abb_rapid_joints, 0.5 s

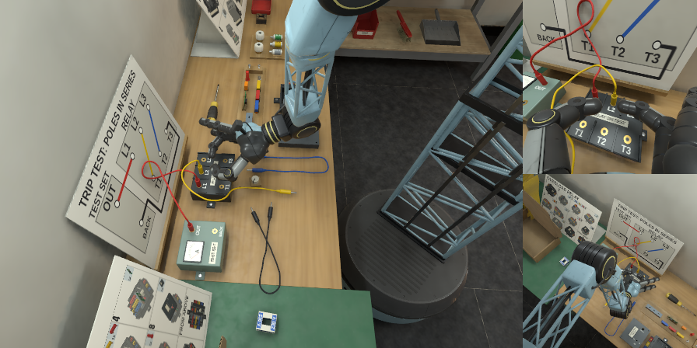R joints 39 92 -15 94 -13 -71 106, 568 -550 101, 75 -48 -45, -55 -84 -1, 23, tips 0 -24 158, 30 125 157, 0 22 160, -30 125 157. Torso joints 929. Camera 845 -87 872, -38 -37 -85, -70 71 1
MoveAbsJ [39.0,91.7,-15.3,94.1,-12.5,-71.3,105.8], vmax, fine, tool0;
g_MoveTo 23.1;
Set_thumb [0.0,-24.5,157.6];
Set_index [30.3,125.0,156.8];
Set_middle [0.0,21.9,160.5];
Set_ring [-30.3,124.6,157.2];
Set_torso [928.6];

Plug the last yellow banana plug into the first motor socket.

MoveAbsJ [31.0,77.8,-17.9,111.1,-9.1,-57.8,106.4], vmax, fine, tool0;
g_MoveTo 22.9;
Set_thumb [0.0,-25.0,157.9];
Set_index [30.3,124.7,157.5];
Set_middle [0.0,21.8,160.5];
Set_ring [-30.3,124.9,157.0];
Set_torso [925.3];
